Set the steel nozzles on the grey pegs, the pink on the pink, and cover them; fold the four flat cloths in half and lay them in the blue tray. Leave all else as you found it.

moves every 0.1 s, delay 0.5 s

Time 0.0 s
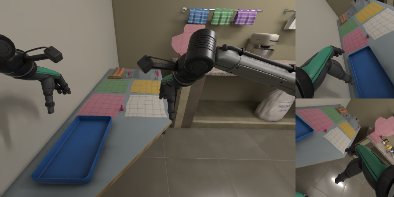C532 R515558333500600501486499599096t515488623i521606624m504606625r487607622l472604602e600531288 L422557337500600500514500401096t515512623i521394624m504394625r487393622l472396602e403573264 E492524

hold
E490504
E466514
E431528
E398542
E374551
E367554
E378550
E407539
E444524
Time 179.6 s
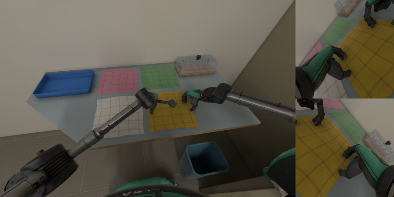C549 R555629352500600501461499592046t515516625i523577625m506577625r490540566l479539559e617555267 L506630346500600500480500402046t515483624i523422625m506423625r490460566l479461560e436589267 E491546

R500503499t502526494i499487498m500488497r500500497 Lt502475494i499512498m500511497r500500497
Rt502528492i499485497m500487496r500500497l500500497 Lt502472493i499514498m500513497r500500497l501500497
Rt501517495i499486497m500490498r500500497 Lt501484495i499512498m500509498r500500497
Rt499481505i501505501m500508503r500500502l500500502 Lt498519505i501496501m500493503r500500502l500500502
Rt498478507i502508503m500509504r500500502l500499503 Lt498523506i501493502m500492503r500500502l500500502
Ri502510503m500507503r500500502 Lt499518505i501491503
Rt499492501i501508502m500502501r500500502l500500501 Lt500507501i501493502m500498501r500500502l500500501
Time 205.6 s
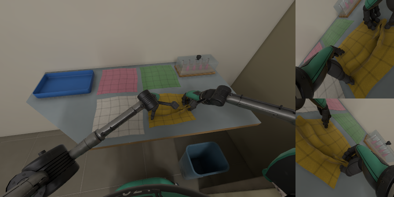C549 R553629349499600501462498592026t516529623i521570625m504571625r487566622l472568609e618554266 L508630345500600502480502402096t515512623i521396625m504395625r487395621l472399604e437590266 E491546

Lt501496500i500496499m500499500r500501500
L500502501t501490501i500501500m500501501
Lt501479500i500507500m500504500
Lt501476500i500507500m500505500
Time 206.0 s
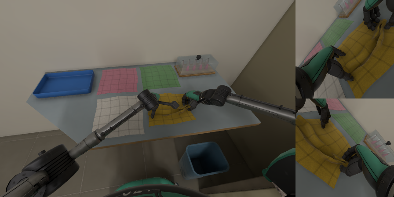C549 R553629349499600502462498592026t516529623i521570625m504571625r487566622l472568609e618554266 L508630345500600502480502402080t514498626i521409628m504399626r487401621l472403606e437589267 E491546

Li500504500m500504500
Lt502483498i500502499m500503500r500502500l499500500
Lt502486498i500500498m500503500
Lt502487498i500500498m500503500r500503500l500501500
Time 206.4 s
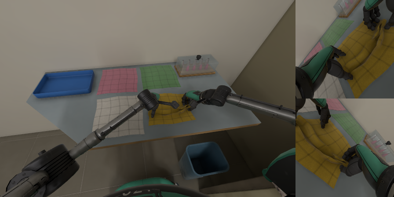C549 R553629349499600502462498592026t515529623i521570625m504571625r487566622l472568609e618554266 L508629345500600501480502402074t514495627i521411628m504400626r488402621l472403606e437589267 E491546

Lt502481493i500513494m500516498r500506500l500503501
Lt501488495i500509497m500514498r500510500l500504502
Lt500499498i500503498m500507499r500507500
Lt499520503i500489501m500495500r500501500l500498499
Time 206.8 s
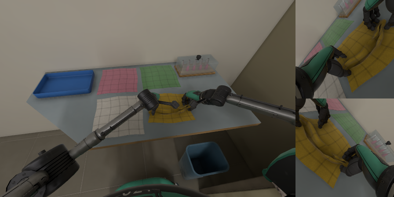C549 R553629349499600502462498592027t515529623i521570625m504571625r487566622l472568609e618554266 L508629345500600501480502402053t515479626i520419629m504405626r488403621l472404607e437589267 E491546

Lt499530503i501481501m500490501r500495500l500497499
Lt499527502i501481501m500491501l500497499
Lt499524500i500489499l500498499
Lt500519499i500497500m500498500
